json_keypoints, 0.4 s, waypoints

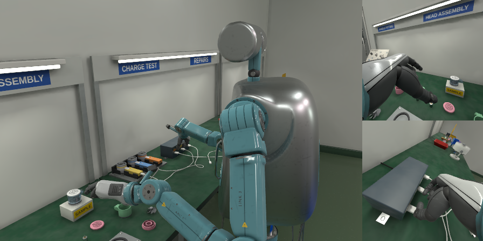R 511 -540 50, 35 -2 -94, -25 -97 -7, 13, tips 17 27 107, 17 67 108, 6 44 74. L 469 277 207, 65 -44 -62, -74 -55 -39, 57, tips 15 3 125, 15 -96 125, 7 -44 74. Base. Camera -34 907 656, 34 -90 -26, -94 -34 -2
{"right": {"points": [469.3, -537.4, 162.5, 515.5, -523.7, 51.3, 507.2, -555.8, 48.9], "thumb": [16.7, 27.0, 106.6], "index": [17.2, 67.1, 108.1], "middle": [6.2, 43.5, 74.2]}, "left": {"points": [391.3, 329.9, 281.3, 440.3, 255.7, 192.0, 497.7, 297.8, 221.8], "thumb": [14.9, 2.6, 124.8], "index": [15.0, -95.6, 125.4], "middle": [6.6, -43.7, 74.4]}, "base": [0.0, 0.0, 0.000]}

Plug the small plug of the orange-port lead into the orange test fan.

{"right": {"points": [463.1, -573.9, 156.5, 507.5, -565.9, 44.1, 500.5, -598.8, 43.9], "thumb": [16.4, 26.8, 106.6], "index": [16.9, 66.8, 108.0], "middle": [6.2, 44.0, 74.1]}, "left": {"points": [391.4, 329.8, 281.3, 440.7, 255.8, 192.2, 497.5, 297.5, 221.7], "thumb": [14.9, 2.7, 124.7], "index": [15.1, -95.5, 125.4], "middle": [6.6, -43.7, 74.5]}, "base": [-0.2, -0.6, 0.000]}
